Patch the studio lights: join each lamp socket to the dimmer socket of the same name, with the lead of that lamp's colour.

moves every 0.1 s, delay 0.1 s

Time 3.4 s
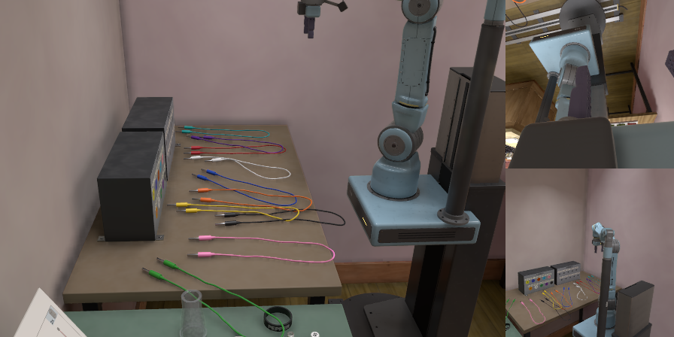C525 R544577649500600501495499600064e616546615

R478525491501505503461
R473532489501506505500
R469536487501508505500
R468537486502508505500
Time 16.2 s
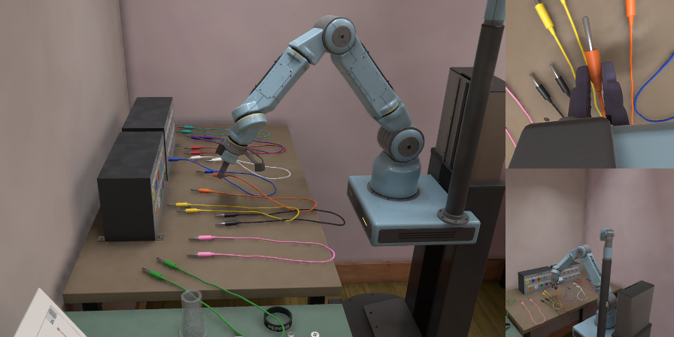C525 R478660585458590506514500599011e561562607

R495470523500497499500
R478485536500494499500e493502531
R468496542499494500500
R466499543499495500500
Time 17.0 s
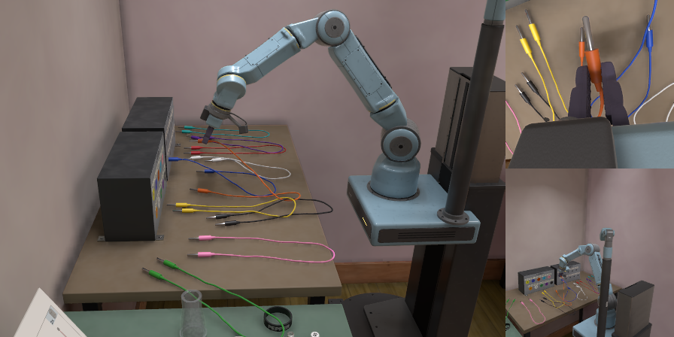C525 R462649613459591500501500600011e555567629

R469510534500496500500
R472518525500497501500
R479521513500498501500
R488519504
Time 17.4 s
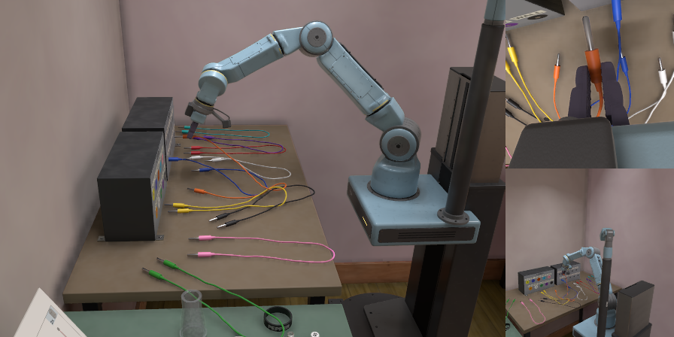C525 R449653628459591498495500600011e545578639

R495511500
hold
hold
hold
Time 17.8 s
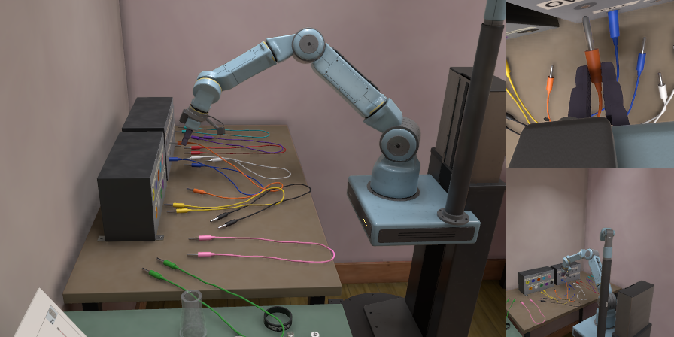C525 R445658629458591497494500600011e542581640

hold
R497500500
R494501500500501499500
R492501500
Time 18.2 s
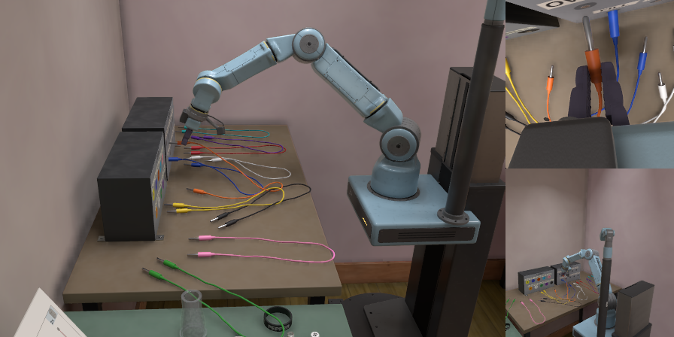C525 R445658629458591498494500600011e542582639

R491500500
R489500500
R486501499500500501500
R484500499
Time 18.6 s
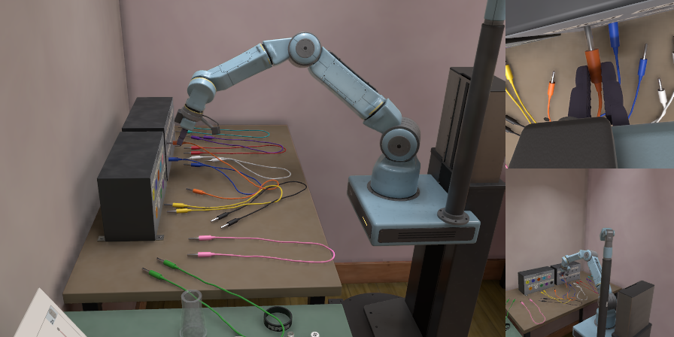C525 R441658629459591498495500600011e539585639

R483500498
R483500498
R486500499
R488500499
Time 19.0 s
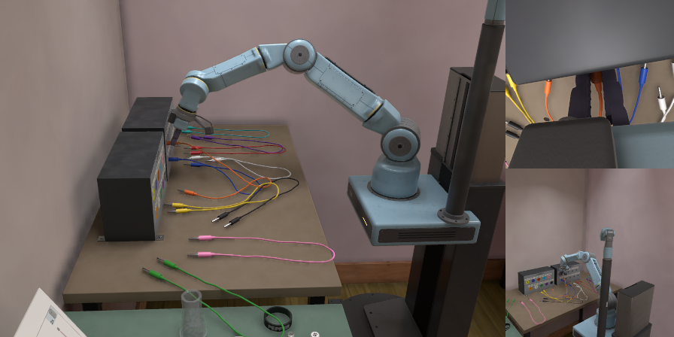C525 R437658629461592498496500600011e535590637

hold
hold
hold
R494500499
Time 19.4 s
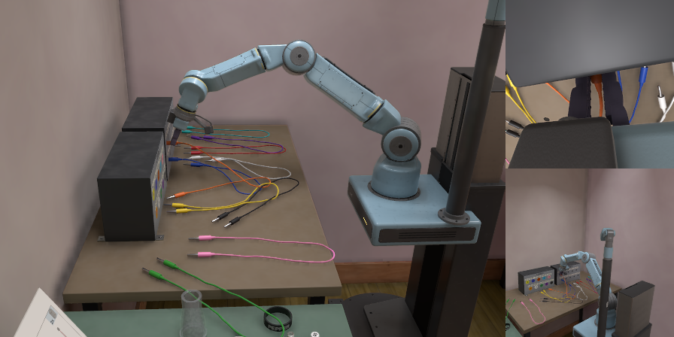C525 R437658629461592498496500600011e534590637

R499500499500499503510
R500500499500499503508
R499500499500500502500
hold
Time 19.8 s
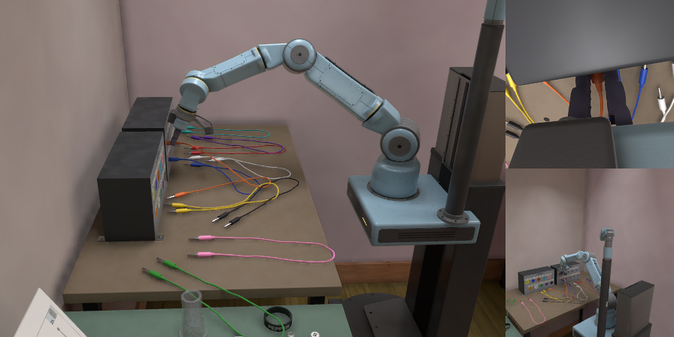C525 R436658629459591498495500600018e535589637

hold
hold
hold
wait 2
R505490499
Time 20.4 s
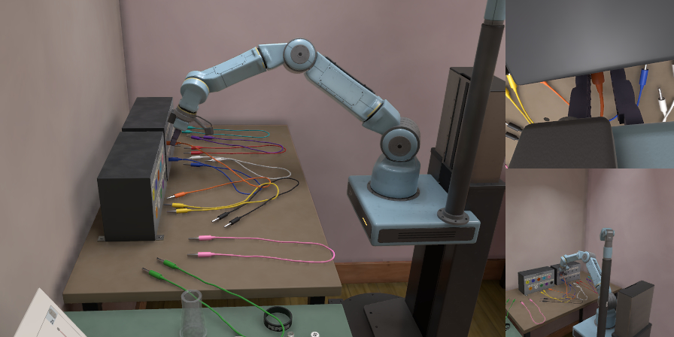C525 R436658629459591498496500600019e535589637

R509481498e510488503
R510477499
R508482501
R505489499
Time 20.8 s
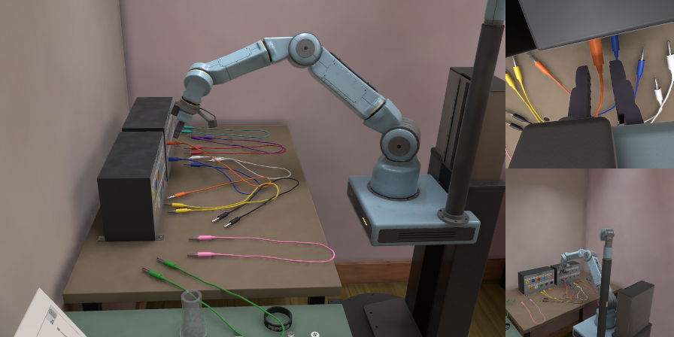C525 R440650628459591498496500600019e540583638

hold
hold
hold
B500501500
B500508500
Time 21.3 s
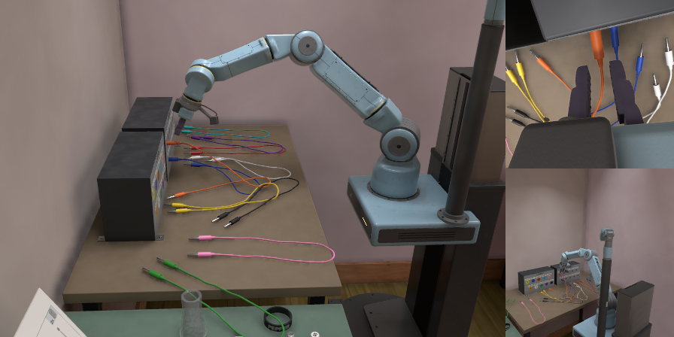C525 R441649628459591498496500600019e540583638

B500518500
B500522500
B500516500
R500500502
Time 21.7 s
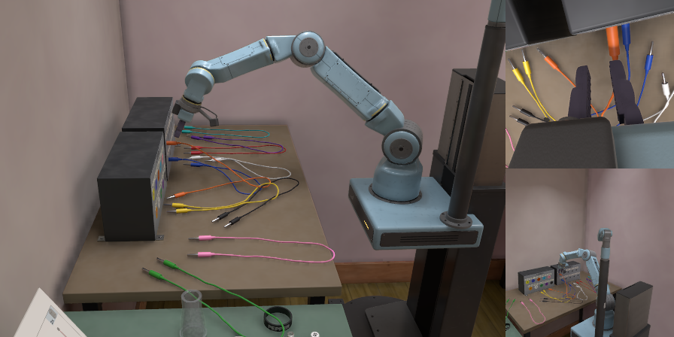C525 R441649622459591498496500600019e541583632

hold
hold
hold
hold
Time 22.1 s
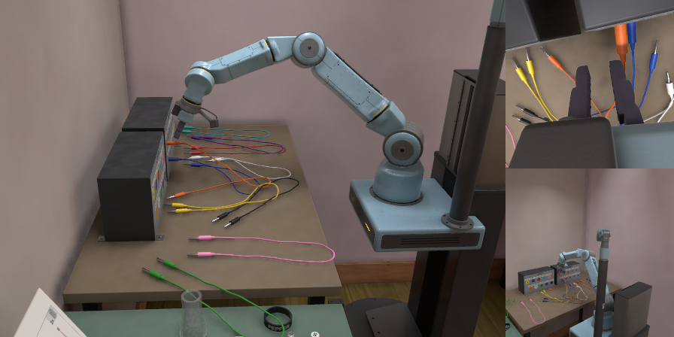C525 R441649621459591498496500600019e541583630

R505500496500497500500
R510500492500493500500
R516499488500489501500
R520500484500486501500
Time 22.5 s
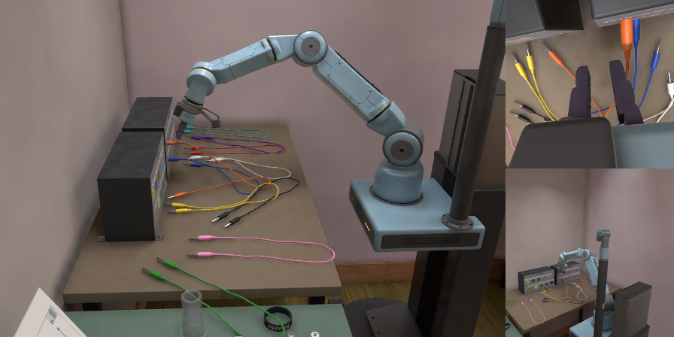C525 R443649619459591496491500600019e542581631

R523500482500484500500
R522500482500483500500
R522501483500483500500
R521502482500484500500
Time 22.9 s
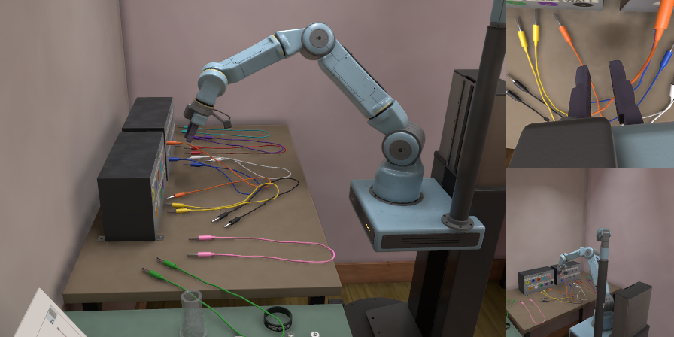C525 R452649612460591487468499595019e548577635

R517508482499486500500
R511517483499487500500
R500527486500492500500
R491535487
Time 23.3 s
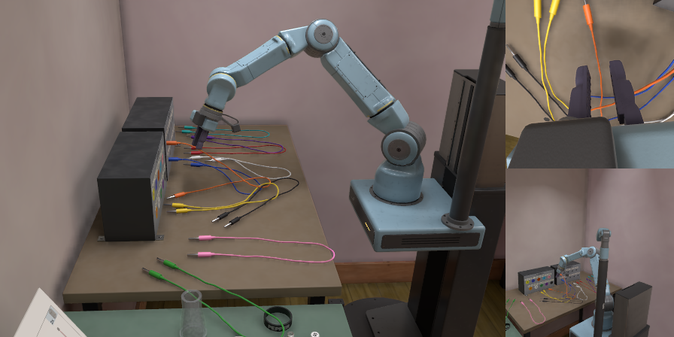C525 R459654603464591478447500585019e548578638

R486538489
R486536491
R489528493
R492520495
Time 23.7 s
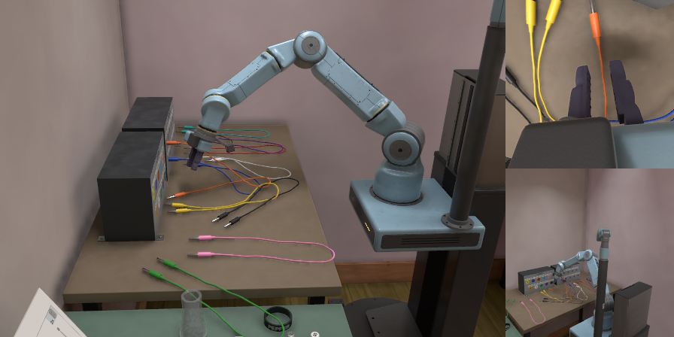C525 R454670599464591478446500584019e539586635

R496511498
hold
hold
hold
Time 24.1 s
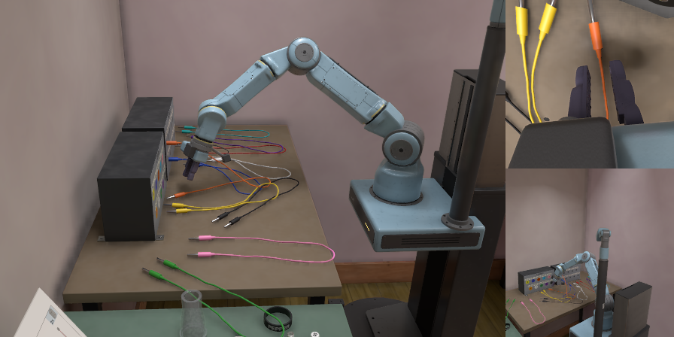C525 R452674598464591478446499584019e538588634

hold
R497508497
R493517495499499500500
R490525493
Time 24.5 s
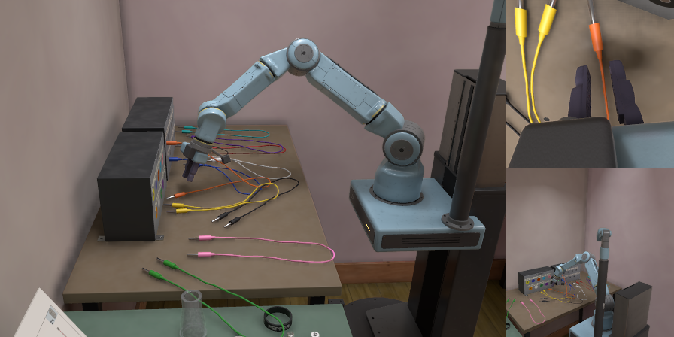C525 R451676597464591477446500584019e537589634

R489526493
R491521493
R494515497500500500480
R496508500
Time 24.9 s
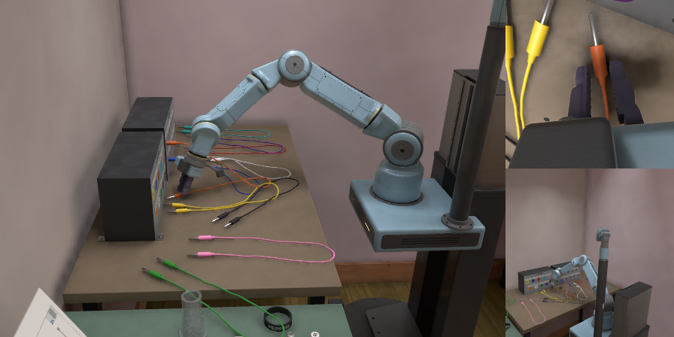C525 R447686594464590476445500584019e531597632

R497503501
hold
hold
R500501501
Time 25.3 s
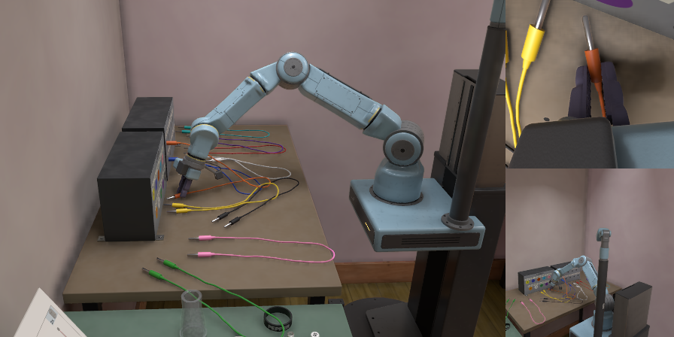C525 R446687595464590476445500584011e530599632

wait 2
R504491503
R508480506e511485507
R513466508e518476510
R516459511e523471511
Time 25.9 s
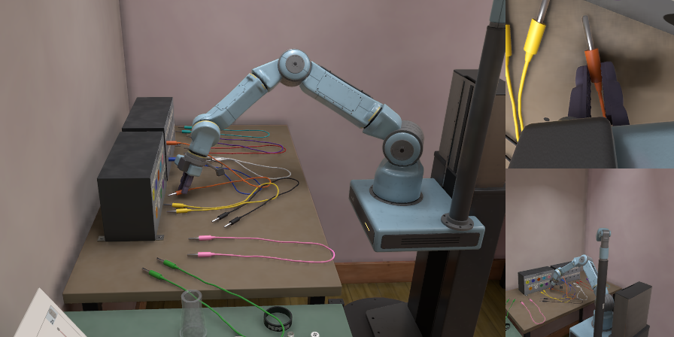C525 R449681596464590476445500584011e534593634

R518454512e527469511
R519453512500500500500e528470510
R518453508e528471506
R518454502500501500500e527472500
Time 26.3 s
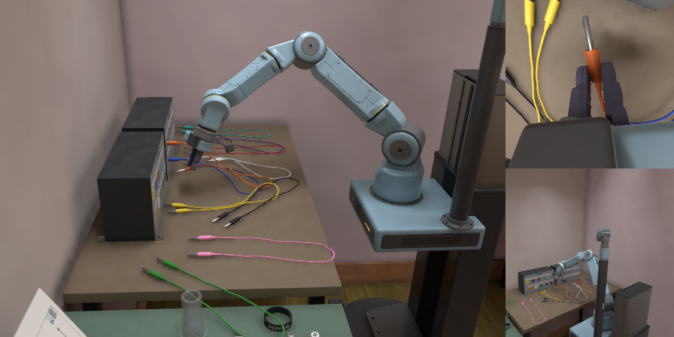C525 R456662601464590477445500584011e546579638

R514467485500506500500e519476485
R509482468500511500500e510481469
R505493454500514500500e503486458
R503497450500515501500
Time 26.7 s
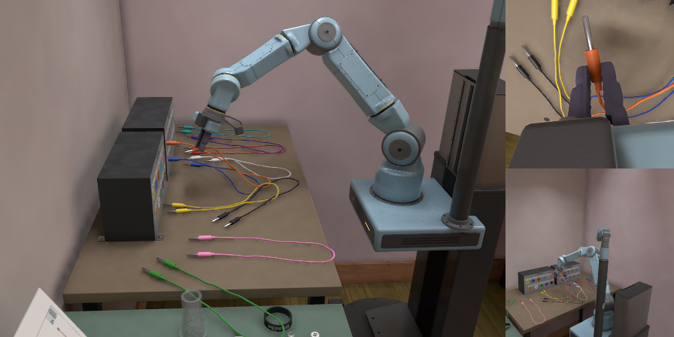C525 R462649592461590481455500589011e552571627

R502500449500514501500
R502500448500514501500
R503500449500514501500
R503500450500514501500
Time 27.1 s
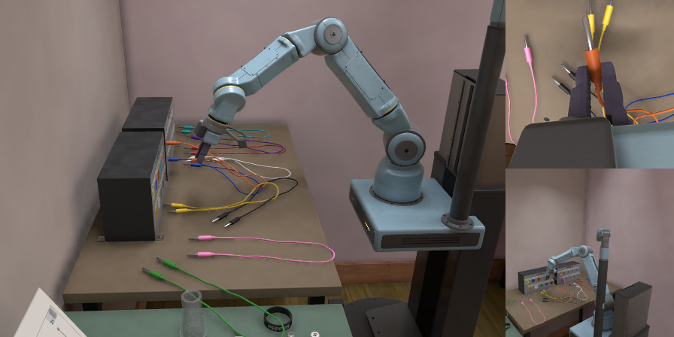C525 R462649573457590488473500596011e551569611

R500505453500514501500
R496511460500512501500
R491520475500507501500
R487527489
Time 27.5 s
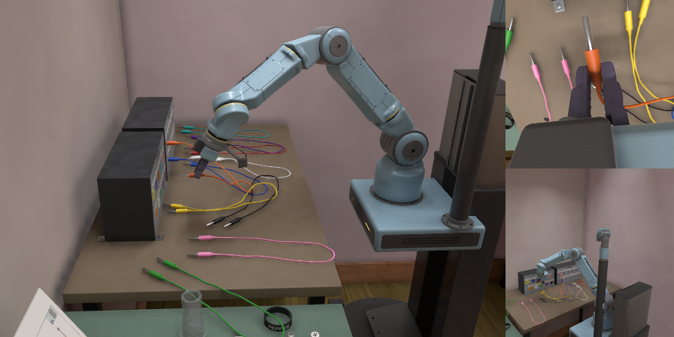C525 R462652551454589497494500600011e549574589

R484531496
R484531498e480523497
R484531499
R484530500
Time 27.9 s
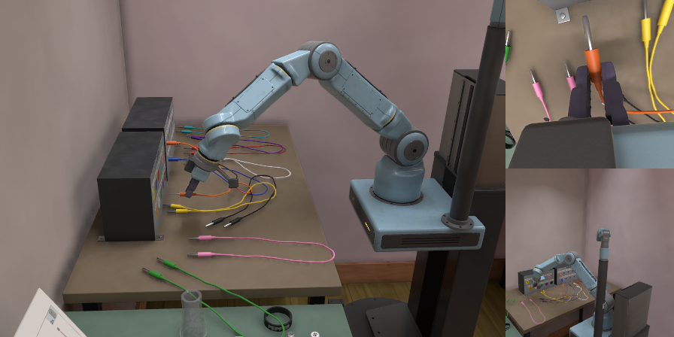C525 R456664549454589498495500600011e542582587

R487524499
R491519499
R495510500
hold
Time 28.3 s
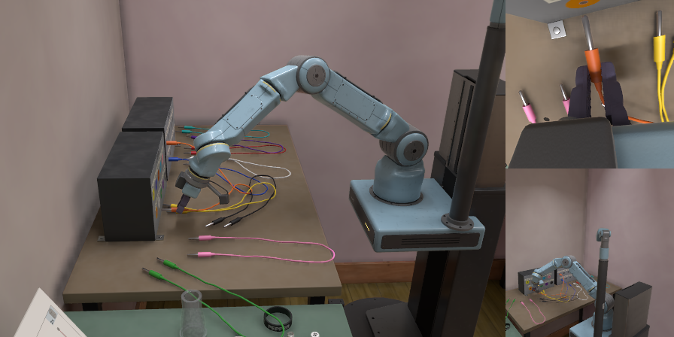C525 R450676549454589498494500600011e536591585

hold
R500500500
R499500500500501499500
R498500500500501497500
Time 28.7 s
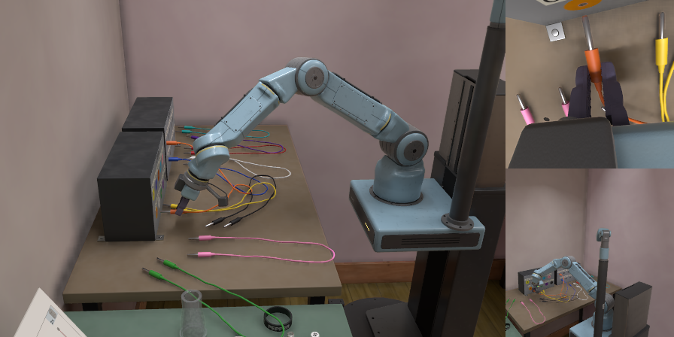C525 R450676549454589498494500600011e536591585

R496500500500501496500
R496501500500501497500
R496500499
R494499499
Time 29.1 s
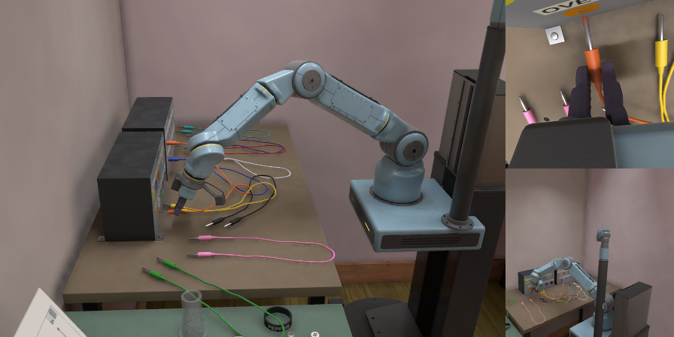C525 R448676549458591498496500600011e534593586

R492500499
R489501499
R486500499
R484500499
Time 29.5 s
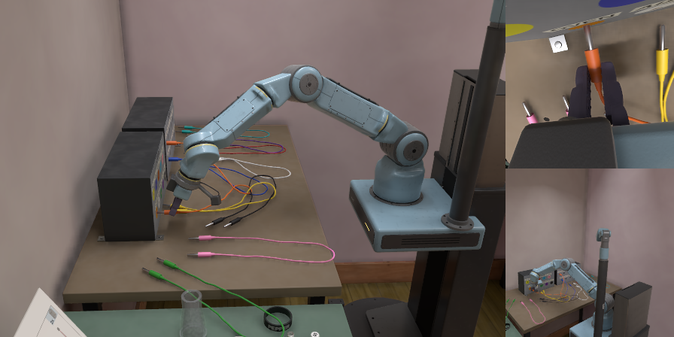C525 R445676548458591499496500600011e532596585

R482500499
R482500499
R481500499
R488500499
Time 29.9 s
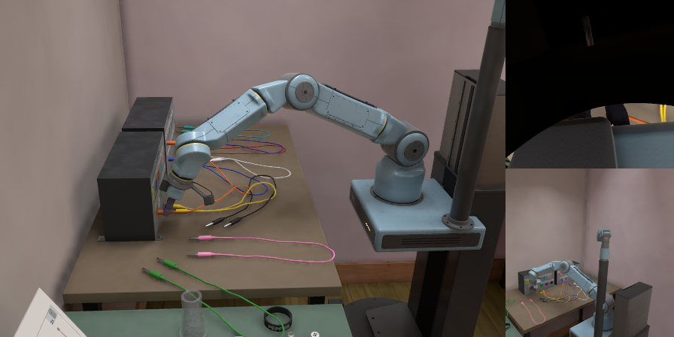C525 R441676548460591499497500600011e529602585

hold
hold
R494500500
R499500500499499503510
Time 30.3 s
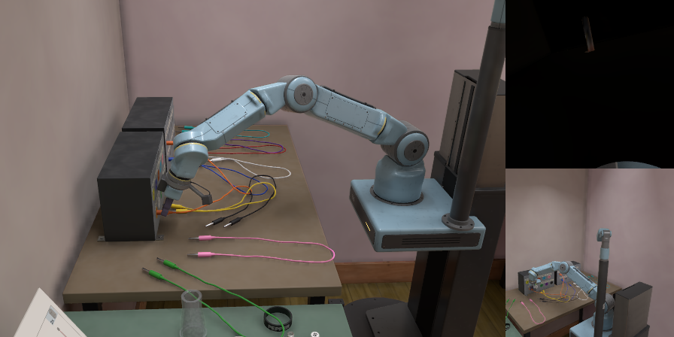C525 R440676548460592499497500600011e529602585

R500500500499499503508
R500500500500500502500
hold
hold
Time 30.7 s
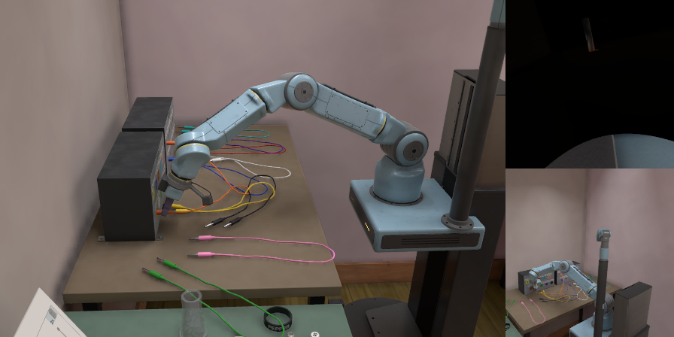C525 R440676548458591498496500600020e529601585

hold
hold
hold
R504490499
R510481499
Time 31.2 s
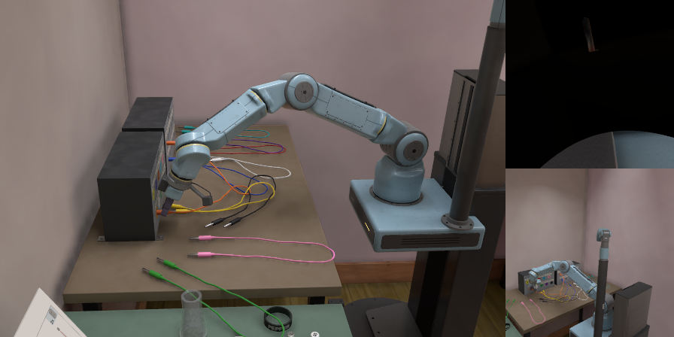C525 R441675548458591499496500600020e530600585

R518477501500496500500
R524481505500492500500
R530489510500488500500
R534496513500485500500
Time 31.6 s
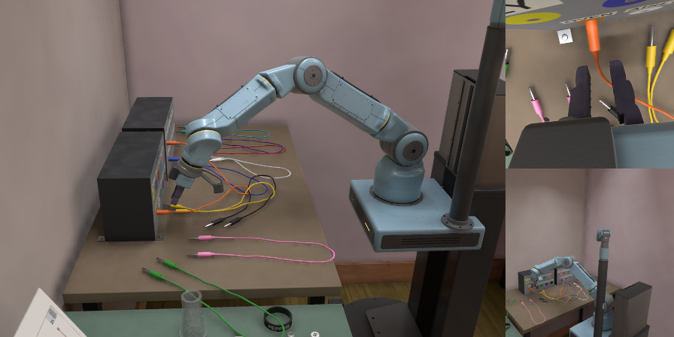C525 R449667549458590495488500599019e535591588

R536500514500483500500
R536500514500483499500e514478531
R536500513500483499500e513481532
R536500514500483500500
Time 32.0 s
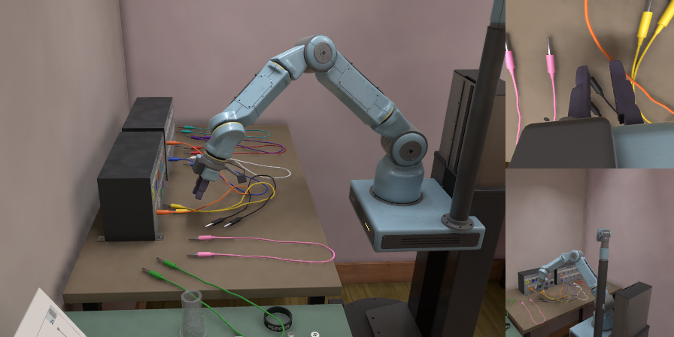C525 R467667556461591484461500592020e544577603

R535500513500482500500
R532501512500483500500
R526506509499485499500
R521510505499488499500
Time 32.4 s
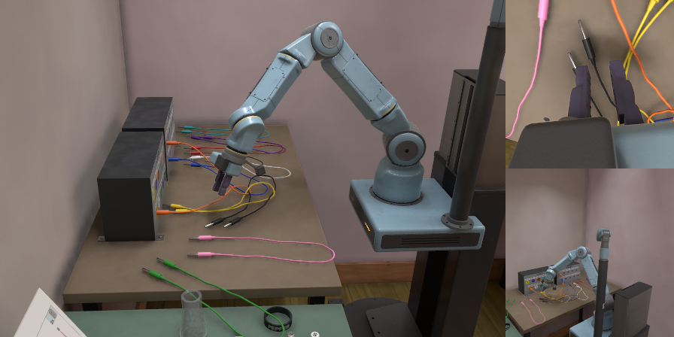C525 R480667560466590474439500580019e549572614

R510516501500493500500
R502518498
R499512498
hold
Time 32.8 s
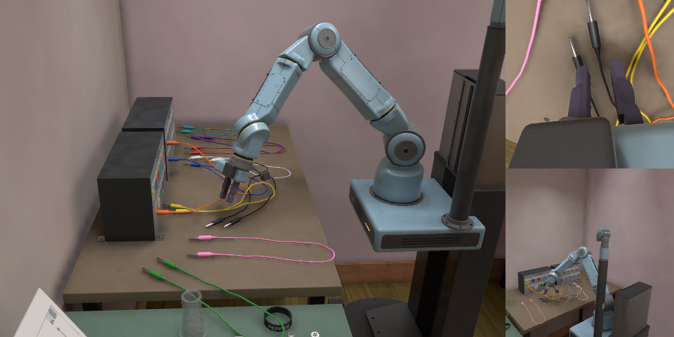C525 R483673560468590472434500575019e547573615

R500500500
hold
R499502499
R497509497500499500500
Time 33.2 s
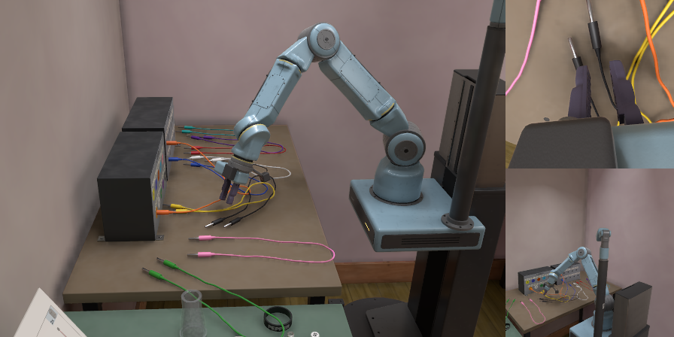C525 R483674560467590472435500576019e546574614

R494517493500498500500
R492523490
R491526490
R492522492
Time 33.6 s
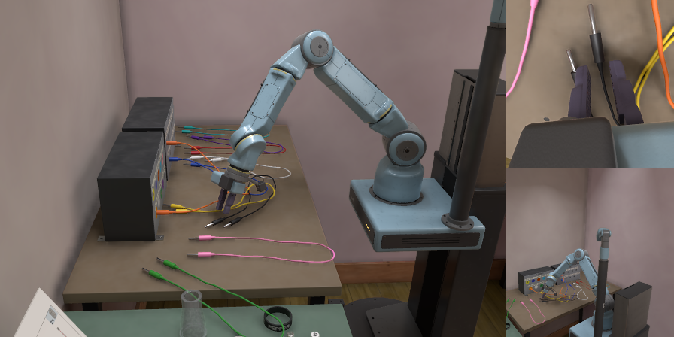C525 R480683556468590472433500574019e540580609

R494515495500500500480
R496508499
R497503501
hold
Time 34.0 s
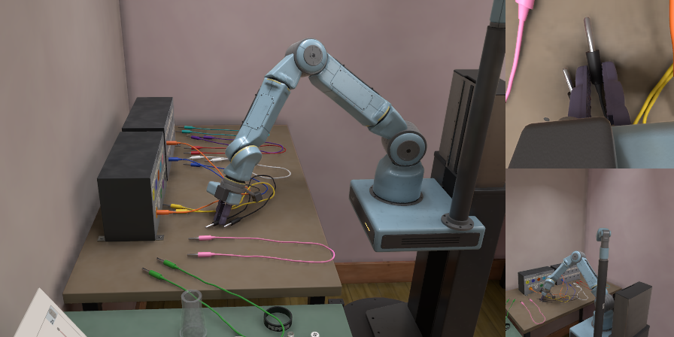C525 R478687555468591472433500574012e538583607

R499500501
hold
hold
hold
R504490503
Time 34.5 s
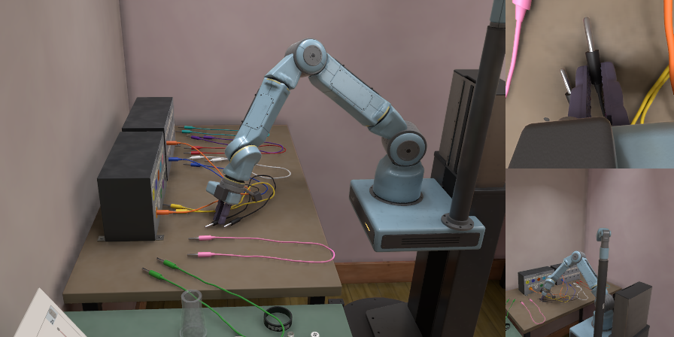C525 R477687556468591472433500574011e537583608

R508478507
R512465512
R515457514
R517453515
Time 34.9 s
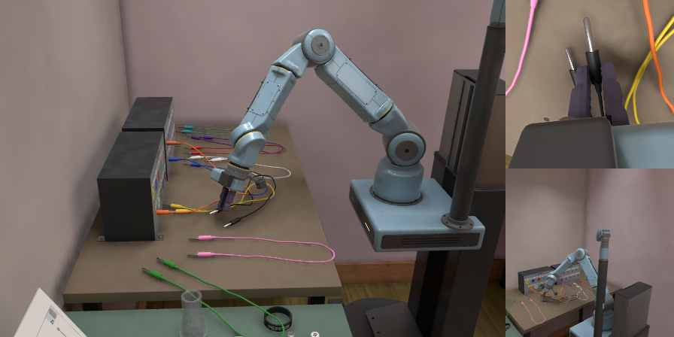C525 R481676559468590472433500575011e543577612

R516452516
R513452519e531479528
R507456523500502499500
R495471526500508499500
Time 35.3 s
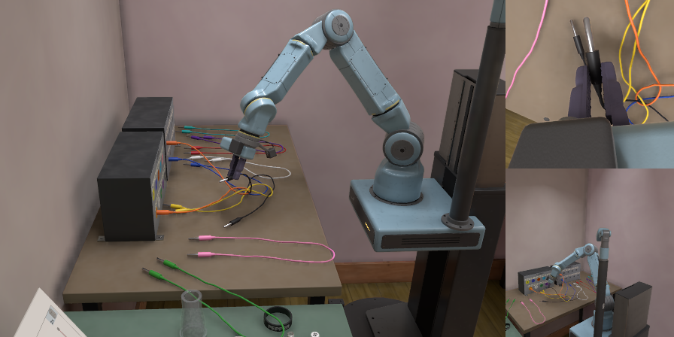C525 R488653569468591472434499575011e560565625

R484485527500514500500
R476495530500517500500
R472498532500518500500
R470500534500518500500
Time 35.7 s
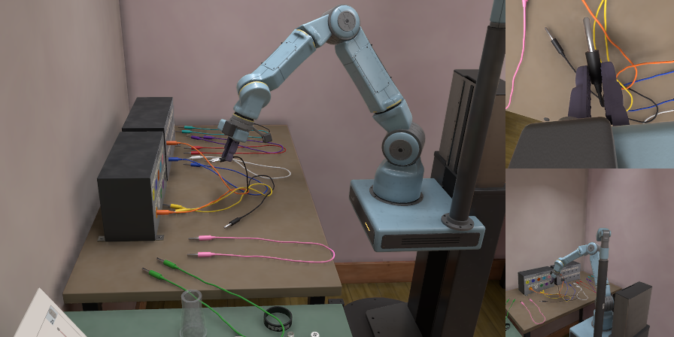C525 R481649580463591479450500587011e562563626

R470500534500518500500
R471500534500518500500
R471501533500518500500
R473503530501518499500
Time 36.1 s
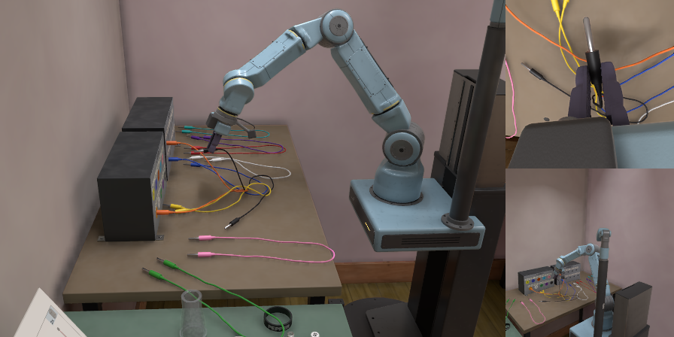C525 R468649595459591489476501597011e558566626

R475506526501516500500
R476517517500510500500
R478527510500504500500
R481532504e477522503
